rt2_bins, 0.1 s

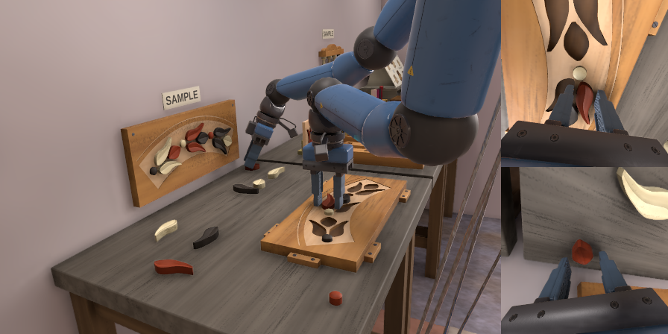R 689 -287 27, 37 24 -90, -54 84 0, 46. L 355 -65 33, 0 0 -100, 100 4 0, 35. Base. Camera 68 689 366, 51 -81 -30, -85 -52 -7

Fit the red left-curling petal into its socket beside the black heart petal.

0 128 128 128 128 128 128 235 128 128 128 128 128 128 144 128 128 128
